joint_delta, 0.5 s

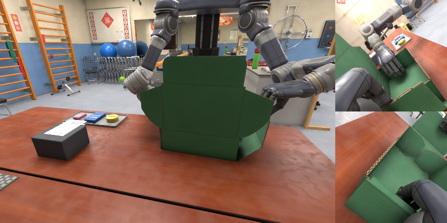R joints 32 34 -52 71 63 -83 -76, 475 -99 732, 0 2 -100, -1 100 2, 42, tips 15 18 124, 21 76 126, 4 75 125, -12 76 122, -28 78 110. L joints 41 44 -39 64 84 -103 -87, 489 199 845, -1 -34 -94, 5 94 -34, 0, tips 14 -40 124, 17 -52 124, 3 -52 125, -13 -53 122, -29 -55 111. Torso joints 536. Base. Camera 1011 24 1052, -90 -22 -38, -24 97 -2

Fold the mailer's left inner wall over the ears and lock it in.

R497499495492490506500502t500500500i500501501m500503501r500500500l500500500 L418528424649357542707501t505469483i503516493m501509495r501507497l502506498 B500500500
